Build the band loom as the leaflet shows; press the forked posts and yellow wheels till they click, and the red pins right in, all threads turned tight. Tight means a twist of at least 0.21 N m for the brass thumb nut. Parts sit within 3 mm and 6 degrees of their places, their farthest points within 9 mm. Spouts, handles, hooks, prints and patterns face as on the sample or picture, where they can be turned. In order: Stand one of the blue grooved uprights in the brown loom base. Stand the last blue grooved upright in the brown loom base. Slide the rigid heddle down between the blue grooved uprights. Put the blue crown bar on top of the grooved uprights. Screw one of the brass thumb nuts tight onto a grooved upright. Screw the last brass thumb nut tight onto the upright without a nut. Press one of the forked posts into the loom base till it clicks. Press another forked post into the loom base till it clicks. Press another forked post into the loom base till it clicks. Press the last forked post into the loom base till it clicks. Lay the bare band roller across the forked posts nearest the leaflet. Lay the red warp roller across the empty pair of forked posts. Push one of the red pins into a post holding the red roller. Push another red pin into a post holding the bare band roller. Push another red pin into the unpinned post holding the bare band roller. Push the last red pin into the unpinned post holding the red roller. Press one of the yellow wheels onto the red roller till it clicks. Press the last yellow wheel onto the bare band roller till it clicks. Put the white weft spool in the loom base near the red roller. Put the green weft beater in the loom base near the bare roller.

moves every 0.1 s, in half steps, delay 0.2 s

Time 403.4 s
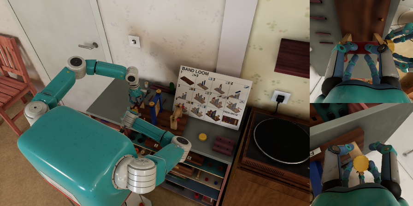C546 R439756472486570570485429568052t500468623i532500623m500534623r464500623e506725393 L449746496501600501540501408027t500520623i521500623m500480624r480500623e381671489

hold
R499498497t500495500i505500500m500468485r534500484
R500498500t500486500i513500500m500476489r526500488
R499498502t500484500i516500500m500481492r521500491
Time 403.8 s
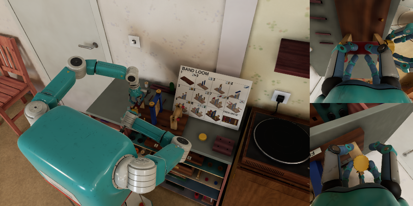C546 R439756472486570570485428568053t500468623i532500623m500535623r464500623e506725393 L449746496501600501540501408027t500520623i520500623m500480623r480500623e381671489

Rm500483493r519500492
Rm500486495r517500494
Rm500488496r515500495
Rm500490496r513500496 Lr499500503
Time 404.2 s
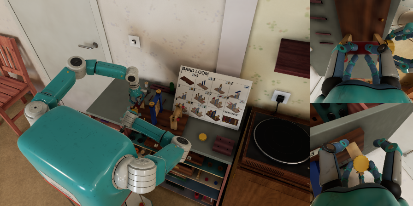C546 R439756472486570570485429569068t500453623i545500623m500535622r464500622e506725393 L449746496501600501540501408027t500520623i520500623m500480623r480500623e381671489

Rm500493497r511500497
Rm500495498r509500497
Rm500497499r507500498
Rm500499500r506500499
Rm500502500r504500499 Li503500503m500501501
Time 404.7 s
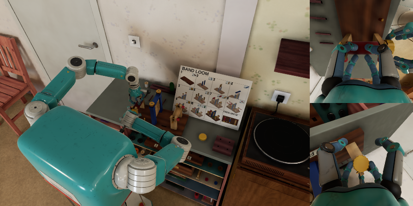C546 R439756472486570570485429569071t500452623i548500623m500536622r463500622e506725393 L449746496501600501540501408027t500520623i520500623m500480623r480500623e381671489

Rm500504500r502500500 Lr499500502
R502498501m500506500r500500501
Rm500507501r498500501 Lm500501500
Rm500508501r497500500
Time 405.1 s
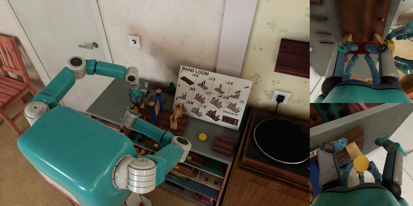C546 R439756472486570570485429568073t500452623i548500623m500538622r462500622e506725393 L449746496501600501540501408027t500520623i519500623m500480623r479500624e381671489

Rm500507501r496500500 Li504500503r499500501
Rr495500500
R500500496r494500500 L498526495t500506500i511500502m500494500r493500501
R495500485m500503500r495500500 L496514494i513500502m500492500r492500501
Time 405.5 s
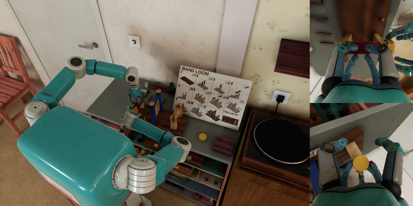C546 R439755472486570570485428568081t500452623i548500623m500546623r458500623e506725393 L449746496501600502540501408027t500520623i519500623m500480623r479500624e381671489

R498496473r496500500 L495494496i514500502m500492500r490500501
R505486461 L499464497i507500500m500494500
R522480451e536496475 L499430497i498500499m500498500r499500499
R541478445 L499414497i495500498m500501500r502500499
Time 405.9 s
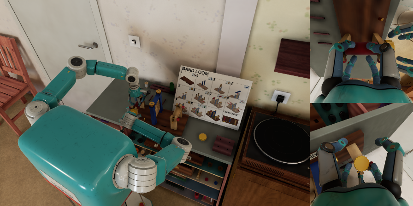C546 R439755469486570570485429568083t500452623i548500623m500548623r453500623e506726392 L449746495500600500540500408038t500526623i530500625m500474623r473500624e381671489

R562484443 L501406498r503500499
R579492441 L499404497i497500499
R586502440 L499410497
R582512445e569482413 L498426499
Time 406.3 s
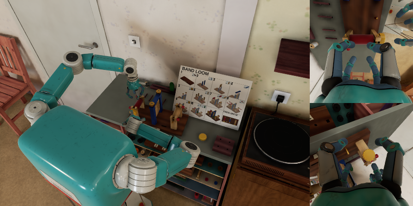C546 R447752458486570570485428568084t500452623i548500623m500549623r452500623e517725384 L449729495500600500540500409040t500526623i528500623m500473623r472500623e379662488

R572518453e555480423 L498452499i499500500
R555518464 L498478499
R536512475
R515504489
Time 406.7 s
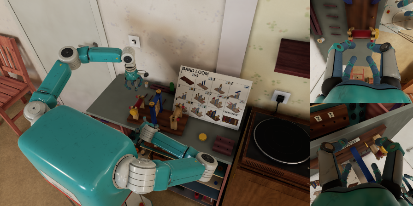C546 R465754446486570570485428568084t500452623i548500623m500549623r452500623e531722366 L449714495500600500541500409039t500526623i527500623m500474623r473500623e377655487

hold
hold
hold
hold
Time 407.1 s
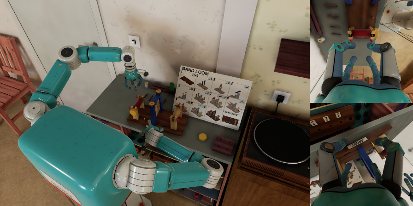C546 R470756443486570570485429568084t500452623i548500623m500549623r452500623e534720360 L449713495500600500541500409039t500526623i526500623m500474623r473500623e377654487

R497498501
hold
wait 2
B501500496
B503500486
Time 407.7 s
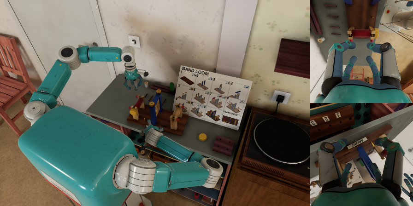C546 R470756443486570570485429568084t500452623i548500623m500549623r452500623e534721361 L449713495500600500541500409039t500526623i526500623m500474623r473500623e377654487

B506500469
R501498496 L501498496 B509499453
B512498443
L504500501 B514496436
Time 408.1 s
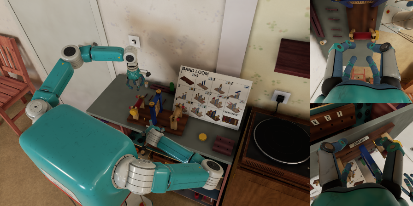C546 R473756442489570571488429569084t500452623i548500623m500549623r452500623e534721357 L454713495501600500537500407039t500526623i526500623m500474623r473500623e382654489

B515494432
R501498498 L503498499 B515492436
B515489448
L500498500 B513487461
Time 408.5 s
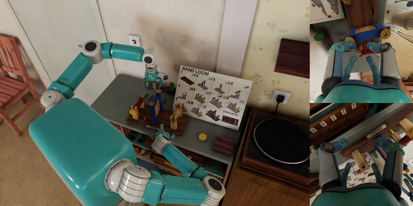C546 R488756433503570571503429570084t500452623i548500623m500549623r452500623e531721337 L481714488500600500517500401039t500526623i526500623m500474623r473500623e410655497

R499498502 B510484474
L496496500 B508483483
R496496500 L492494499 B506482492
R498498499 L496496499
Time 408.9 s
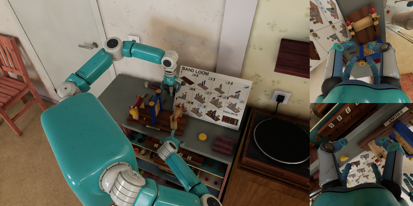C546 R500756424515570570514429569084t500452623i548500623m500549623r452500623e525720322 L502714480500600500500500400039t500526623i526500623m500474623r473500623e433655500

hold
hold
hold
L498498499
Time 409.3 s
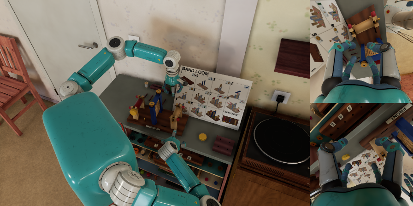C546 R501756424516570570515429568084t500452623i548500623m500549623r452500623e525721321 L504714479500600500499500400039t500526623i526500623m500474623r473500623e435654501

hold
hold
hold
R512500507505514515500t500501500i499500500m500499500r501500500 L500516494500492500500t500495500i495500500m500505500r505500500 B500500500
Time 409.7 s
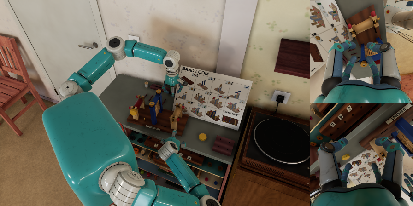C546 R501756423516570570515429568084t500452623i548500623m500549623r452500623e525721321 L504714479500600500499500400039t500526623i526500623m500474623r473500623e435655501

R528506516510530534500 L504538489500482500500
R539510522516544552500 L505554483500472500500t500495500i495500500m500505500r505500500
R551510529520554562500 L507566483500466500500t500495498i493500498m500507498r507500498
R561510535521560571500 L509572484500466500500t500486493i480500490m500520490r520500490
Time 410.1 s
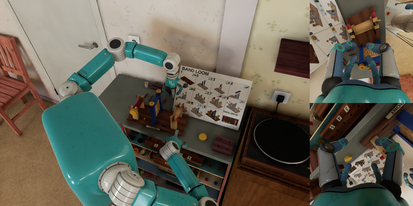C546 R504757425515570570531429563083t500452623i548500623m500548623r452500623e523723320 L503718478500600500506500400033t500523623i523500623m500476623r476500623e436656500

R563508536521562577500 L507568481502466501500t500500501i499500500m500501500r501500500
R564508534520562579500 L505556483500470500500t500504502i504500502
R564506534520562579500e470534527 L505544487500478500500
R566504535519562581500 L502524494500488500500m500495502
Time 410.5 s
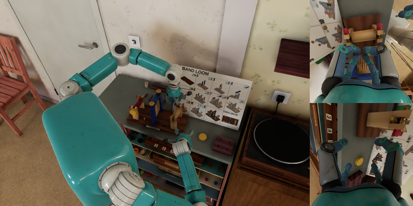C546 R517759433511566574584454528082t500452623i548500623m500548623r452500623e516732321 L506733474500600500531500405011t500513620i511500618m500489618r489500618e440664499

R564502534518560580500
R560502533516556578500
R556500531516552573500
R547498527512542561500
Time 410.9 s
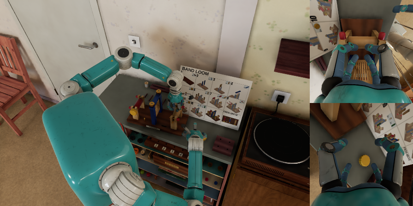C546 R531761441508562578597512480082t500452623i548500623m500548623r452500623e510739329 L507740473499600500541500409027t500520623i519500623m500480623r480500623e442667498

R533498520508530544500
R518498509506516524500
R504498501501506507500
hold
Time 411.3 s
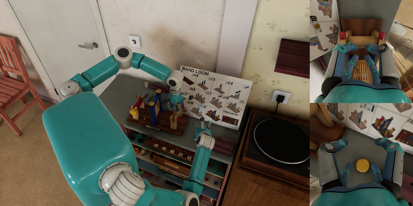C546 R541762447506558581570556456082t500452623i548500623m500548623r452500623e507741339 L507740473500600500541500409027t500520623i520500623m500480623r480500623e442667498

hold
R498496499
hold
hold
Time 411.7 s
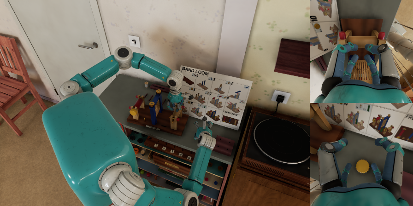C546 R542762447506558582567558454082t500452623i548500623m500548623r452500623e507741340 L507739473500600500541500409027t500520623i520500623m500480623r480500623e442667498

R499494497
hold
hold
L498498499
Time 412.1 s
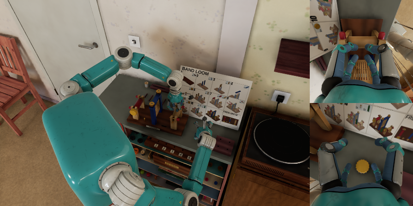C546 R542762447506558582567558454082t500452623i548500623m500548623r452500623e507741340 L507739473500600500541500409027t500520623i520500623m500480623r480500623e442667498

hold
R500500500
R501506498
R501514496500502500500
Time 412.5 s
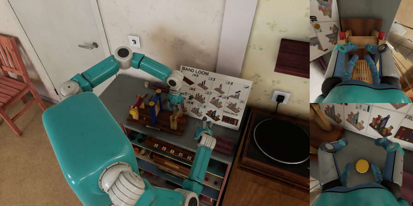C546 R542761447506558582567558454082t500452623i548500623m500548623r452500623e507741339 L507740473500600500541500409027t500520623i520500623m500480623r480500623e442667498

R501522496
R501524498
R499522497
R499516497
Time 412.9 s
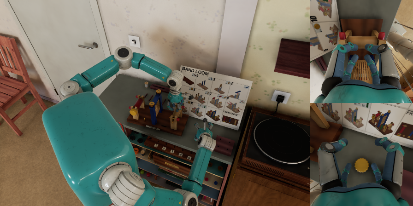C546 R543765447507558581567558453082t500452623i548500623m500548623r452500623e506741339 L507740473500600500541500409027t500520623i520500623m500480623r480500623e442667498

hold
R497498501
hold
hold
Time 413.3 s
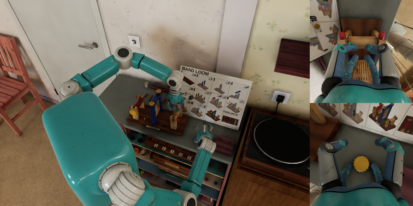C546 R543769446507558581567558453082t500452623i548500623m500548623r452500623e505742339 L507740473500600500541500409027t500520623i520500623m500480623r480500623e442667498

R501500498t500508500i491500500m500491500r509500500
R500504500t500512500i488500500m500488500r512500500
R498502499t500512500i488500500m500488500r512500500
Rt500505500i496500500m500495500r504500500
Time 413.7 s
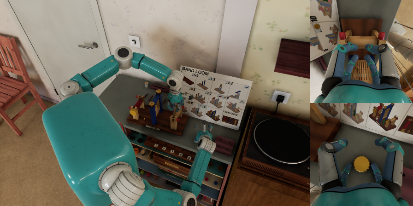C546 R543769446507558581567558453079t500454623i546500623m500547623r454500623e505742339 L507740473500600500541500409027t500520623i520500623m500480623r480500623e442667498

Rt500509498i485500497m500485497r515500497
Rt500522491i467500486m500466486r534500486
Rt500534482i454500471m500452470r548500470
Rt500528483i463500473m500451467r549500467
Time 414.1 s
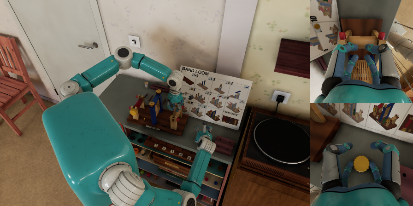C546 R543770446507558581567558453059t500465623i535500623m500537623r463500623e505742339 L507740473500600500541500409027t500520623i520500623m500480623r480500623e442667498

Rt500484508i523500511m500496501r503500501
R498494499t500478511i532500518r504500501 L498498499
R498484499t500477511i533500519m500495501r505500501 L501508498501500498500
R499470497i518500506m500492500r507500500 L501518496
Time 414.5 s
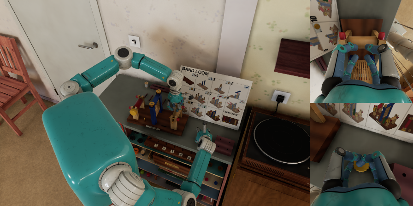C546 R543770446507558581567558453031t500491612i496500603m500535622r465500622e505742339 L507740473500600500541500409027t500520623i520500623m500480623r480500623e442667498

R491462490497492490500m500491499r509500499 L502526494
R481460482496480477500m500490499r510500499e522486472 L503528497
R471468471493464458500m500489498r511500498 L501526498
R460476460492450445500 L499522497
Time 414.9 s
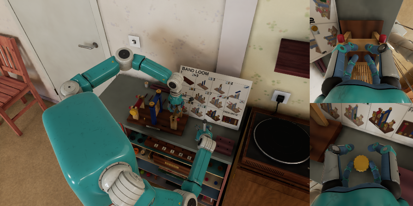C546 R543766446507558581568557454055t500469623i529500622m500537624r463500624e506742338 L507743472500600500541500409027t500520623i520500623m500480623r480500623e443669497

R447484455492440434500m500488497r512500497 L498524499
R439490458490432427500m500487497r513500497 L498530499i501500501
R433492467491428425500m500486496r514500496 Lr500500501
R430492476493426426500m500485496r515500496 L498530499m500500501r500500502
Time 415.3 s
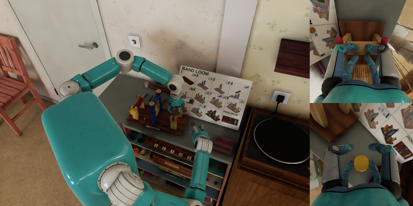C546 R534759438502560580596520482055t500469623i531500623m500536625r463500624e512738327 L508746472501600501541500409027t500520623i520500622m500480622r480500622e443671496

R428492491497426428500 Li501500502
R428492503498424428500m500484495r516500495 Lm500500502
R427492516500424429500m500483495r517500495
R430492524502424430500 Lr500500503
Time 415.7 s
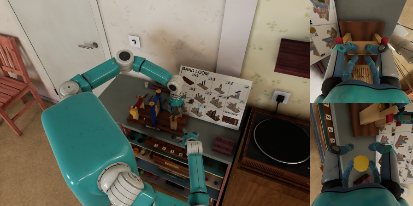C546 R518758432494565576587466536054t500468623i531500623m500536624r464500624e518731320 L508746472501600501541500409027t500521623i520500622m500480622r480500622e444671496

R435492532503426434500m500482495r518500495 Li501500503
R444492538503430439500m500481494r519500494 Lr499500502
R456494534505442450500r520500494 Li502500503m500499501r499500502
R469496529503456465500m500480494
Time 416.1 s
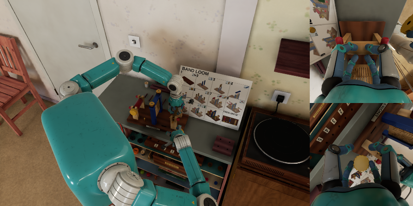C546 R502756436487569572527433569054t500468623i531500623m500536624r464500624e524723327 L508746472501600501541500409027t500521623i520500622m500480623r480500623e443671496

R485498516501476481500m500480493r521500493
R498498506500492494500m500479493
Rm500478493r522500493
Rr523500493
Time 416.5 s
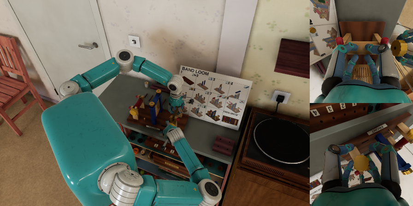C546 R494756441484571569485429569054t500468623i531500623m500536624r464500624e527717337 L508746472501600501541500409027t500521623i520500623m500480623r480500623e444671496

Rm500477492 Li503500502
Rm500476492r524500492
R503500503 Lr498500502
R505502504m500475492r525500492e503494503
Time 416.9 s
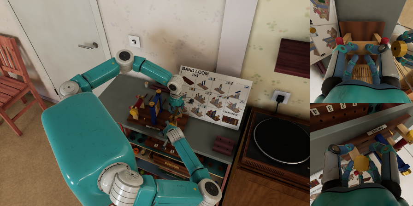C546 R494756441484571569483429569054t500468623i531500623m500536623r464500624e527717337 L508746472501600501541500409027t500521623i520500623m500480623r480500623e444671496

R505502504m500474491r526500491
Li504500502
R504500501m500473491r527500491 Lm500498501
Lm500498500
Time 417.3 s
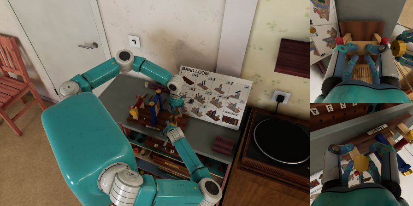C546 R494756442484571569483429569054t500468623i531500623m500536623r465500623e528716337 L508746472501600501541500409027t500521623i520500623m500480623r480500623e444671496

Rm500472490r528500490
R505498509m500471490r529500490 Li504500502
R509498516
R510498519502502501500m500470489r530500489 Lm500501500r497500503
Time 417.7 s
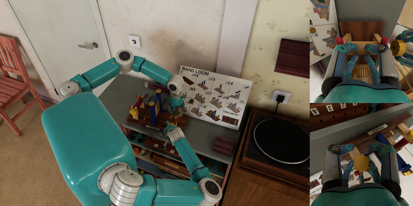C546 R494756442483571569483429569054t500468623i531500623m500535623r465500623e528716337 L508746472501600501540500409028t500521623i520500623m500479623r480500623e444671496

R509500516 Li504500502
R508500512m500469488r531500488
R506498511
R505500509m500468488r532500488
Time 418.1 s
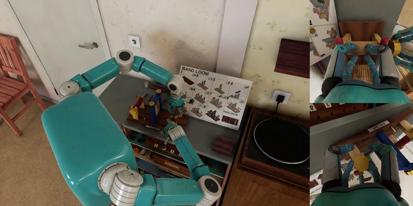C546 R496756445484570569484429568053t500468623i531500623m500535623r465500623e527716339 L508746472501600500540500409029t500521623i520500623m500478623r480500622e444671496

R503500508r533500487 Lm500502499
Rm500467487 Lr496500503
Rr534500487 Lr496500504
Rr534500486 Lm500502500
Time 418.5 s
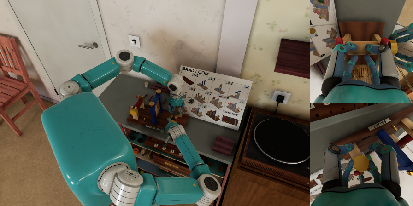C546 R497756447484570569484429568053t500468623i531500623m500535623r465500623e527716341 L508746472501600500540500409029t500521623i520500623m500479623r480500622e443671496

Rm500466486r535500486 Lm500502500
Rr535500485 Lm500502500
Rm500465485 Li505500503r496500503
Rr536500484
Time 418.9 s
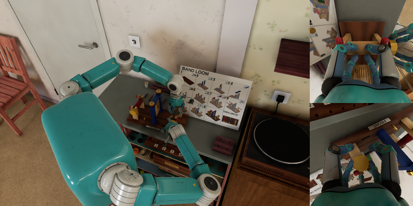C546 R497756447484570569484429568053t500468623i531500623m500535623r465500624e527716341 L508746472501600500540500408028t500521623i520500622m500480623r480500623e443671496

R505500504m500464485
R507500509r537500484
R509500516m500464484
R509500521m500463484r537500483
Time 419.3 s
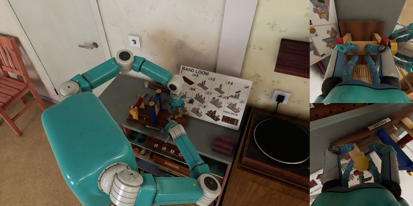C546 R497756447484570569484429568053t500468623i531500623m500535623r465500624e527716341 L508746472501600500540500408028t500521623i520500622m500480623r480500623e443671496

R511500522
R511500526
R511500526m500463483 Li505500503
hold
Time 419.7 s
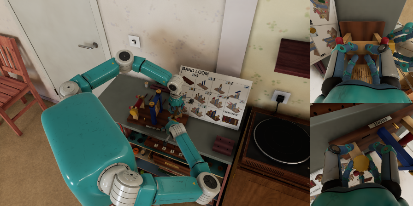C546 R497756449484570569484429569053t500468623i531500623m500535623r465500623e527716343 L508746472501600501540500408027t500521623i521500623m500480623r480500624e443671497

R507498509 Li500500501r498500501
R503498499 Li499500501
R500498496 Lt500499500i498500500
Rr537500483 Li497500500r499500501
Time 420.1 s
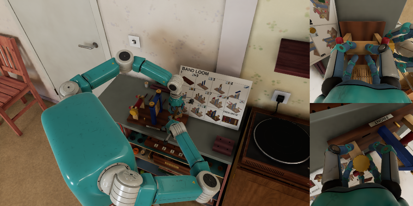C546 R498756450484570569484429568053t500468623i531500623m500535623r465500623e527715344 L508746473501600501540500408028t500521623i525500625m500480623r478500624e443671497

Li496500500
Li495500499
Rm500463482 Li494500499r500500501
R501500496 Li493500498
R500500496
Li492500497r501500500
Li491500497
Li490500496
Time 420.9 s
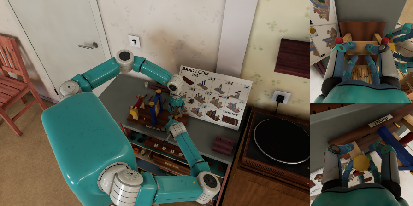C546 R498756450484570569484429568053t500468623i531500623m500535623r465500623e527716343 L508746473501600500540500409028t500521623i525500625m500480623r478500624e443671497

Lt500498500i489500496r502500500
Li488500496
Rt500491500i510500500m500470486r530500486 Li487500496
R502500501t500483500i518500500m500478491r522500491 Li487500495r503500499
R503500503m500481492r519500492 Li486500495m500502501
Rm500483493r517500493 Li485500495
Rm500485494r515500494 Li485500495r504500500
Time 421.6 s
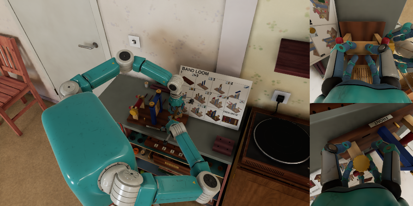C546 R498756450484570569484429569065t500457623i542500623m500536623r465500623e527716343 L508746472501600500541500409028t500521623i524500624m500479623r478500624e443671497

Rm500487495r513500495 Li486500495r505500500
Rm500489497r511500497 Lr505500499
Rm500492497r509500498 Lt500499500i486500495r506500499
Rm500494498r506500499 Lm500503500
Rm500496499r504500500
